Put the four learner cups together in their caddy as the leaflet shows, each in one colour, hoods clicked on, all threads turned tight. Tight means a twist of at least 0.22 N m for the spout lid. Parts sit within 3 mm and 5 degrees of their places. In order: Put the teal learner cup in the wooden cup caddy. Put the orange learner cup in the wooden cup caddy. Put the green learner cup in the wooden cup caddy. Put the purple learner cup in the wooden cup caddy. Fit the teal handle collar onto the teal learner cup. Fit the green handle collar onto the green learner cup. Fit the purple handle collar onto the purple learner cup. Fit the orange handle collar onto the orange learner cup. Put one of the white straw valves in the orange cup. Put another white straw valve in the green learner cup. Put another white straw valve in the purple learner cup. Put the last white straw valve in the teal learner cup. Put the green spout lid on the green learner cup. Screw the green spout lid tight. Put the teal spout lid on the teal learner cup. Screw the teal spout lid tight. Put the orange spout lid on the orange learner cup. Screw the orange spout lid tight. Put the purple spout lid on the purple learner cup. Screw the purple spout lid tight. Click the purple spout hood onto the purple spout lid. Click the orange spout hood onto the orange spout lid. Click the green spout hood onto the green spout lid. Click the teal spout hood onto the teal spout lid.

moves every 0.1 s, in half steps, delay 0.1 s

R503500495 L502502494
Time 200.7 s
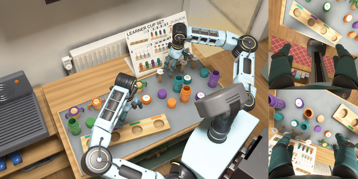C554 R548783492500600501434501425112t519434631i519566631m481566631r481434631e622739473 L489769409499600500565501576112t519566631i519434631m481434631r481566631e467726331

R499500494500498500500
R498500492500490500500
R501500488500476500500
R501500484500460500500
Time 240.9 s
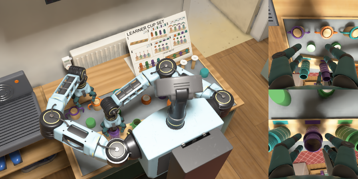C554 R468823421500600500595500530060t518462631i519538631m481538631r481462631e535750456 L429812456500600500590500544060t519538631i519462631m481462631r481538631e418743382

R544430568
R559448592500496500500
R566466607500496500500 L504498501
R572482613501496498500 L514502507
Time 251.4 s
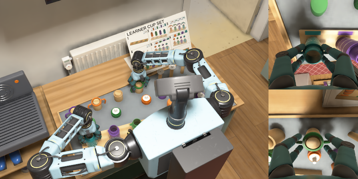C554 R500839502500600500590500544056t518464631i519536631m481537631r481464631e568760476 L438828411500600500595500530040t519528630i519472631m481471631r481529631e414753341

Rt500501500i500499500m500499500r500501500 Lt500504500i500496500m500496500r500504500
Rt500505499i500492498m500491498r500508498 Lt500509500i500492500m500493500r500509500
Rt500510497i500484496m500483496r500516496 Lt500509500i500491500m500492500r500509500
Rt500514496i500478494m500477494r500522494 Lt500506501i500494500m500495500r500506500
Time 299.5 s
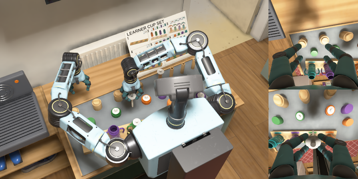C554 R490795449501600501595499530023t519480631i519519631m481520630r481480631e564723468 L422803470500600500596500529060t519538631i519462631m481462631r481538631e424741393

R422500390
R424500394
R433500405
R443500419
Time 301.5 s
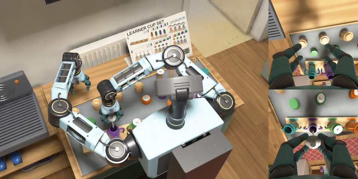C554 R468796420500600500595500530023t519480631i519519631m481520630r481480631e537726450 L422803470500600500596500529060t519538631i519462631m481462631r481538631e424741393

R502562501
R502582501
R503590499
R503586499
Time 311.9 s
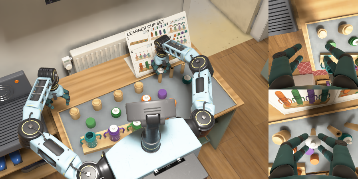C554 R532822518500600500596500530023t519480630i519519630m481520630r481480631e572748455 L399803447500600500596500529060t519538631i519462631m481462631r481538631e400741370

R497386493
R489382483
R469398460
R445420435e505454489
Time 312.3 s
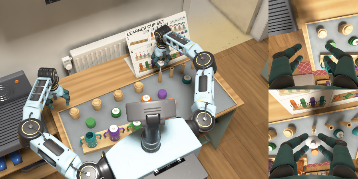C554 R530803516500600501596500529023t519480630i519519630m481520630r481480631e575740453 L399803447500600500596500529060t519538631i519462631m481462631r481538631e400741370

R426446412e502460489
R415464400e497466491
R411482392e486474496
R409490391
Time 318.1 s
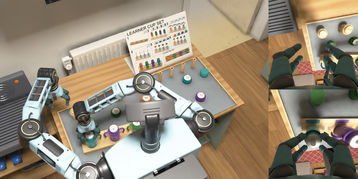C554 R438822411500600500595500530038t519472631i519527631m481527631r481473631e509742428 L399803446500600500596500529060t519538631i519462631m481462631r481538631e401741370

hold
Rm500503500r500497500
Rt500499501
R504490501
R508472503
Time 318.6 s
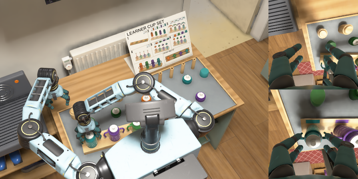C554 R438822411500600500595500530060t519462631i519538631m481538631r481462631e509742428 L399803446500600500596500529060t519538631i519462631m481462631r481538631e401741370

R523458516
R547450534
R573458556 L513502502
R594472572 L530510506
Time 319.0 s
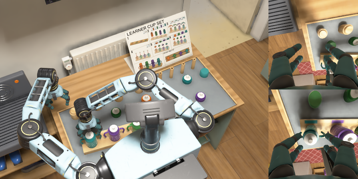C554 R443815415500600500595500530060t519462631i519538631m481538631r481462631e515735434 L399803446500600500596500529060t519538631i519462631m481462631r481538631e401741370

R604488582 L554520509
R609500585 L579530514
R612508584 L603540518
R612512584 L618546521
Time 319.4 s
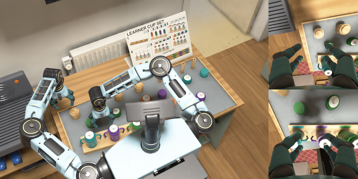C554 R459813428499600500595501530060t519462631i519538631m481538631r481462631e533731445 L408807449500600500596500529060t519538631i519462631m481462631r481538631e403743373

R612514584 L627550522
R612516584 L629552523
R612516584e604502524 L629552523
R611516586e604504517 L630554522
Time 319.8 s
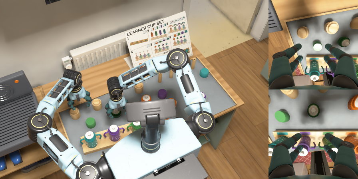C554 R478816443499600500595501530060t519462631i519538631m481538631r481462631e551731451 L429816453499600500596501529060t519538631i519462631m481462631r481538631e409746382

R611516586e602506510 L630552522
R611516586 L627552522
R610516583 L618548521
R610516583e600536497 L605542519
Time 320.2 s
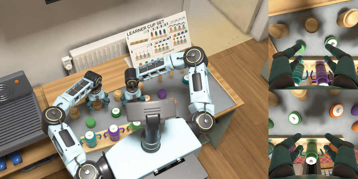C554 R494818456499600500595501530060t519462631i519538631m481538631r481462631e565732452 L448824456499600499596501529060t519538631i519462631m481462631r481538631e418750389

R610516583e597542492 L587534514
R610516583e593548487 L565526510
R608516584e580544484 L542516506
R608516584e571536480 L521508502
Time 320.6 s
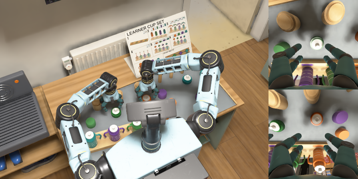C554 R515821473499600499595501530060t519462631i519538631m481538631r481462631e586740450 L466831460500600499596501529060t519538631i519462631m481462631r481538631e430755396

R608516584e557526480
R608514584e549528480
R608514584e540530483
R608514584
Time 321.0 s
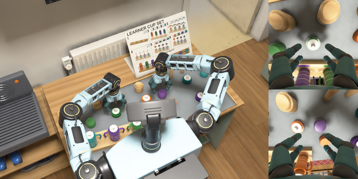C554 R534824488499600499595501530060t519462631i519538631m481538631r481462631e596745447 L467832460500600500596500529060t519538631i519462631m481462631r481538631e430755396

R609514582
R609514582
R608514584
R606516583
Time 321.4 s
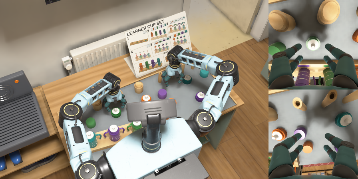C554 R550826500499600499595501530060t519462631i519538631m481538631r481462631e599748445 L467832460500600500596500529060t519538631i519462631m481462631r481538631e430755396

R599516575
R585516567
R568514553
R550514541
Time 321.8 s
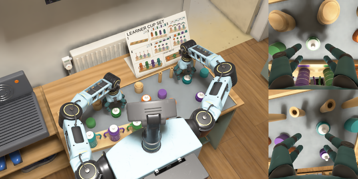C554 R569830515499600499595501530060t519462631i519538631m481538631r481462631e595752447 L467832460500600500596500529060t519538631i519462631m481462631r481538631e430755396

R531510526
hold
R503502502
hold
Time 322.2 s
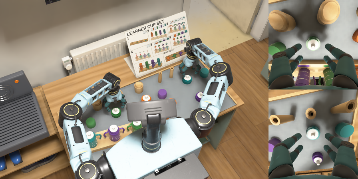C554 R574832520500600499595500530060t519462631i519538631m481538631r481462631e593754449 L467832460500600500596500529060t519538631i519462631m481462631r481538631e430755396

hold
hold
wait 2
R496496495 L498498496
hold
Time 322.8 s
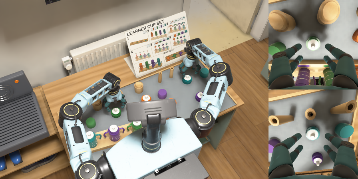C554 R574832520500600500595500530060t519462631i519538631m481538631r481462631e593754449 L467832460500600500596500529060t519538631i519462631m481462631r481538631e430755396

hold
hold
hold
L498518499
L498540499
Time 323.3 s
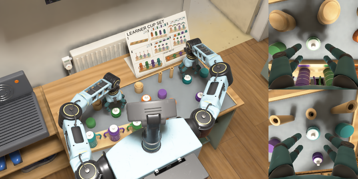C554 R574832520500600500595500530060t519462631i519538631m481538631r481462631e593754449 L467832460500600500596500529060t519538631i519462631m481462631r481538631e430755396

L499564497
L499574497
L499568497
L499554497
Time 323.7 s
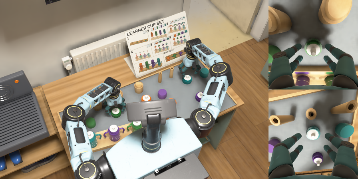C554 R574832520500600500595500530060t519462631i519538631m481538631r481462631e593754449 L467844460500600499596500529060t519538631i519462631m481462631r481538631e433762397

L499532497
hold
hold
L499500497
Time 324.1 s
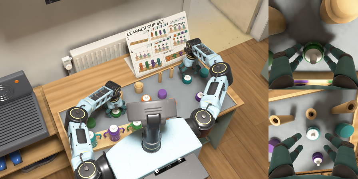C554 R574832520500600500595500530060t519462631i519538631m481538631r481462631e593754449 L467848460500600500596500529060t519538631i519462631m481462631r481538631e434765397

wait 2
Lt500488500i500512500m500512501r500488501
hold
Lt500488499i500512499m500512500r500488500
Lt500499499i500502499m500501499r500499499
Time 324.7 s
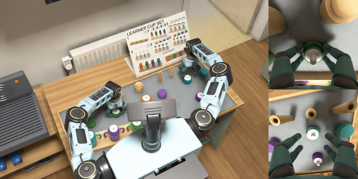C554 R574832520500600500595500530060t519462631i519538631m481538631r481462631e593754449 L467848460500600500596500529043t519529631i519470632m481470632r481530632e434765397

Lt499492497i500514496m500514496r500486496
Lt499483495i500527491m500527491r500473491
Lt500477492i500535485m500536485r500465485
Li500534486m500534486r500466486
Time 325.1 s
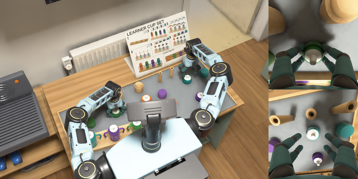C554 R574832520500600500595500530060t519462631i519538631m481538631r481462631e593754449 L467848460500600500596500529039t519527630i519472631m481472631r481528631e434765397

L499490497500498500500
L499476497500494500500
L499458497501482498500e492472502
L498446496501464498500
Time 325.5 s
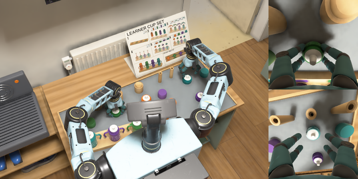C554 R574832520500600500595500530060t519462631i519538631m481538631r481462631e593754449 L467847460500600500595500530038t519526630i519472631m481472631r481528631e434764397

L503434492500444500500
L509426487500430500500
L520424477498420499500
L529426467498412499500
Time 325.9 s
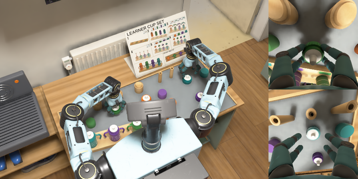C554 R574832520500600500595500530060t519462631i519538631m481538631r481462631e593754449 L468835459500600501580499560038t519526630i519472631m481472631r481528631e430754396

L538430458498404499500
L545436451498396499500
L550442447498392499500
L552446443498390499500
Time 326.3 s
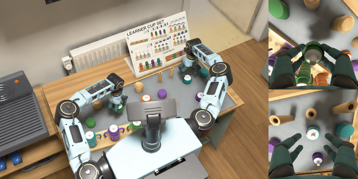C554 R574832520500600500595500530060t519462631i519538631m481538631r481462631e593754449 L474824453500600501534499594038t519526630i519472631m481472631r481528631e428746395

L555450443498388499500e511452498
L556452441498388499500e516452498
L556456441498388499500e520454499
L556460441498390499500e523456498
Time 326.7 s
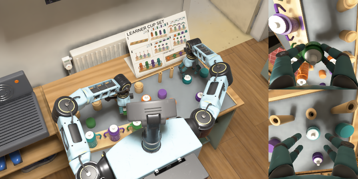C554 R574832520500600500595500530060t519462631i519538631m481538631r481462631e593754449 L483816445500600501477499597038t519526630i519472631m481472631r481528631e428739394

L555468443497394498500e527458499
L550476447497398498500e527464499
L543486454498404499500
L536498461498412499500
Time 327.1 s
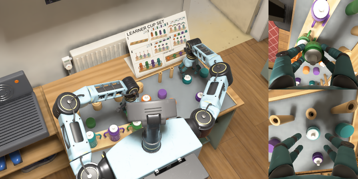C554 R574832520500600500595500530060t519462631i519538631m481538631r481462631e593754449 L493810434500600501419500558038t519526630i519472631m481472631r481528631e433730393

L527510470498422499500
L515516481498430499500
L508516488498448499500
L502510494500470500500
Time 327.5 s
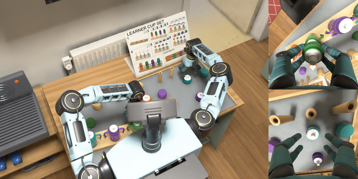C554 R574832520500600500595500530060t519462631i519538631m481538631r481462631e593754449 L497811430500600500401500516038t519526630i519472631m481472631r481528631e436728393

hold
L499500497
Lt499480494
hold
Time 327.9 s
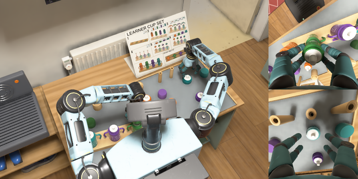C554 R574832520500600500595500530060t519462631i519538631m481538631r481462631e593754449 L498812430500600500400500507038t519526630i519472631m481472631r481528631e437727393

L499500497
L499516497
L499532497
L498540499
L500538500501500498500
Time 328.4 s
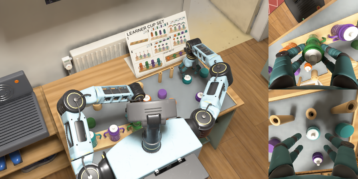C554 R574832520500600500595500530060t519462631i519538631m481538631r481462631e593754449 L498815430500600500400500507038t519526630i519472631m481472631r481528631e437729394

L499536497
L501532496501508498500
L499522497500546500500
L498510499500592500500
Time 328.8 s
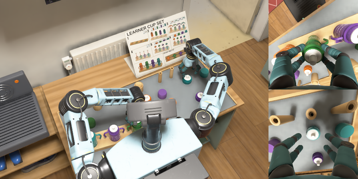C554 R574832520500600500595500530060t519462631i519538631m481538631r481462631e593754449 L498822430500600500401500510038t519526630i519472631m481473631r481528631e438732396

L499506497500624500500
L499506497500638500500
L499506497500642500500
L499506497502644501500
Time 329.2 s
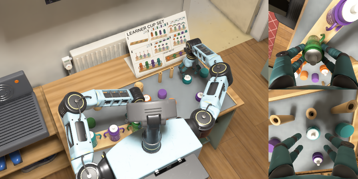C554 R574832519500600500595500530060t519462631i519538631m481538631r481462631e593754449 L498822430500600500431500572038t519526630i519472631m481473631r481528631e436736396

L499506497502644501500
L499506497502644501500
L499506497500644500500
L499506497500644500500
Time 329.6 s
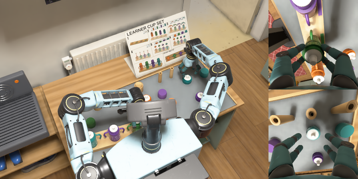C554 R574832519500600500595500530060t519462631i519538631m481538631r481462631e593754449 L498822430500600500508500600038t519526630i519472631m481473630r481528631e434740396

L499506497500644500500
L499506497502644501500e501512503
L499506497503644499500
L499506497501644498500
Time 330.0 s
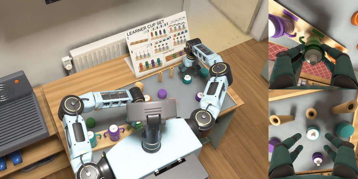C554 R574832520500600500595500530060t519462631i519538631m481538631r481462631e593754449 L498822430500600500574500568038t519526630i519472631m481473630r481528631e434742397

L499506497500642500500
L499506497500642500500
L499506497501644498500
L499506497501644498500
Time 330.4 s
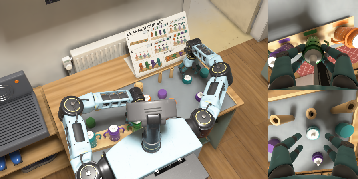C554 R574832520500600500595500530060t519462631i519538631m481538631r481462631e593754449 L498822430500600500600500490038t519526630i519472631m481473631r481528631e433744397

L499506497501644498500
L499506497500644500500
L499506497500644500500
L499506497500644500500e502506501
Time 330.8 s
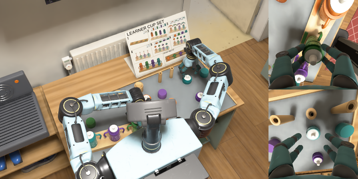C554 R574832519500600500595500530060t519462631i519538631m481538631r481462631e593754449 L498823430500600500549500413038t519526630i519472631m481473630r481528631e432746397

L499506497501644498500
L499506497500642500500
L499506497500642500500
L499506497500636500500
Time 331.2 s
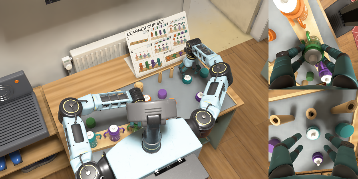C554 R574832519500600500595500530060t519462631i519538631m481538631r481462631e593754449 L498823430500600501468501405038t519526630i519472631m481473630r481528631e432747397

L498506499498598499500
hold
hold
L499506497500504500500
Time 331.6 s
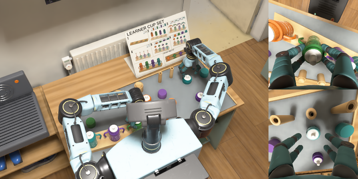C554 R574832519500600500595500530060t519462631i519538631m481538631r481462631e593754449 L498823430500600500425500434038t519526630i519472631m481473630r481528631e431748396

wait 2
Lt500490498i500518495m500518495r500482495
Lt500501500i500500501m500501500r500500499
Lt500502500i500498500m500498500r500502500
Lt500503500i500496500m500496500r500503500
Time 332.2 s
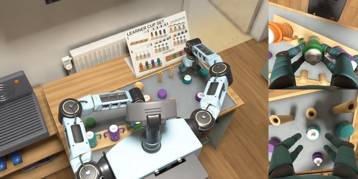C554 R574832519500600500595500530060t519462631i519538631m481538631r481462631e593754449 L498823430500600501424501435040t519528630i519472631m481472631r481529630e432748397

Lt500505500i500494499m500494500r500505500
Lt499506501i500494500m500494501r500505501
Li500496501
Li500499500m500498500
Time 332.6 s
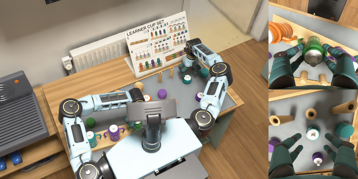C554 R574832520500600500595500530060t519462631i519538631m481538631r481462631e593754449 L498824430500600500424500435052t519534631i519466631m481466631r481534631e432748397

L499496497500476500500
L498490499500432500500
L498488499500392500500r500499500
L499490497500370500500
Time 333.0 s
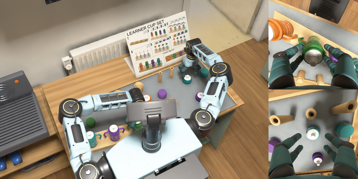C554 R574832520500600500595500530060t519462631i519538631m481538631r481462631e593754449 L498823430500600500434500425054t518535631i519465631m481465631r481536631e432748397

L499496497500364500500e504488501
L499498497500362500500
L499500497500362500500
L499500497500362500500
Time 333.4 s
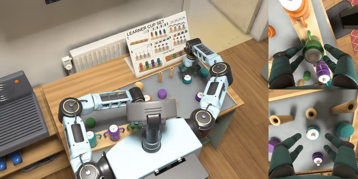C554 R574832520500600500595500530060t519462631i519538631m481538631r481462631e593754449 L498822430500600500506500400054t518535631i519465631m481465631r481535631e432746397

L499500497500362500500
L499498497501362498500
L499498497501362498500
L498498496500362500500e503488499
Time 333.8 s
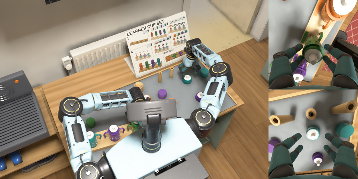C554 R574832520500600500595500530060t519462631i519538631m481538631r481462631e593754449 L498822430500600500584500445054t518535631i519465631m481465631r481535631e432744396

L498500496500362500500
L499500497500362500500
L499500497500362500500
L499498497500362500500
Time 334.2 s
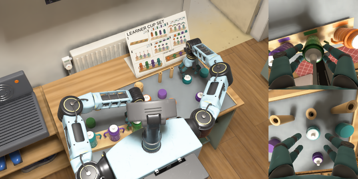C554 R574832520500600500595500530060t519462631i519538631m481538631r481462631e593754449 L498822430501600500597499524054t518535631i519465631m481465631r481535631e433742396

L499498497500362500500e509486501
L499498497500364500500
L499498497500364500500
L498500499498362499500
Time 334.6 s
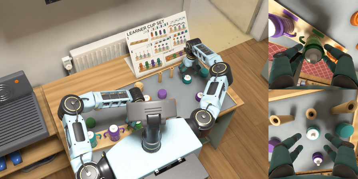C554 R574832520500600500595500530060t519462631i519538631m481538631r481462631e593754449 L498822430500600501558499582054t518535631i519465631m481465631r481535631e434740396

L499500497498362499500e512484501
L499500497500362500500
L499498497500386500500
L499498497500430500500
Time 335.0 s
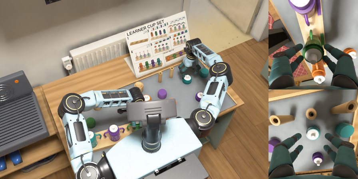C554 R574832520500600500595500530060t519462631i519538631m481538631r481462631e593754449 L498822430500600500470500595054t518535631i519465631m481465631r481535631e436737396

hold
hold
hold
hold
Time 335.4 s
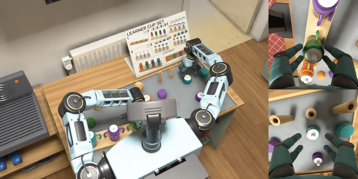C554 R574832520500600500595500530060t519462631i519538631m481538631r481462631e593754449 L498822430500600500451500587054t518535631i519465631m481465631r481535631e436736396

Lt500488500i500512501m500512501r500488500
hold
Lt500488500i500512500m500512500r500488500
Lt500495499i500508498m500509498r500492498
